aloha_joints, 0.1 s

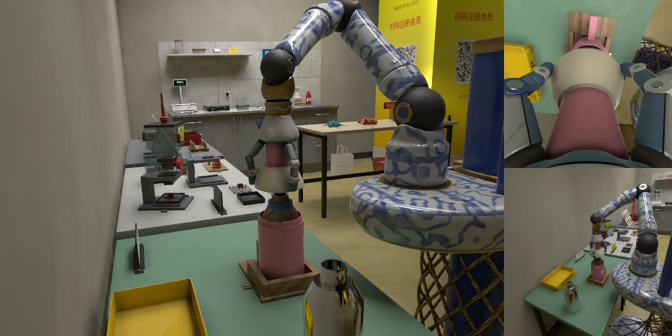R joints 75 41 87 129 -50 60 -120, 391 -36 261, 0 -1 -100, -95 32 0, 105, tips 0 -62 147, 52 28 147, -53 29 147. Torso joints 582. Base. Camera 630 756 475, -21 -95 -22, -97 22 -4
[1.303, 0.719, 1.515, 2.249, -0.871, 1.054, -2.091, 0.74, 0.000, -0.062, 0.147, 0.052, 0.028, 0.147, -0.053, 0.029, 0.147, 0.582, 0.000, 0.000, 0.000]

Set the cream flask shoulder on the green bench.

[1.304, 0.719, 1.516, 2.249, -0.871, 1.054, -2.091, 0.64, 0.000, -0.035, 0.145, 0.015, 0.009, 0.141, -0.016, 0.006, 0.141, 0.582, 0.000, 0.000, 0.000]
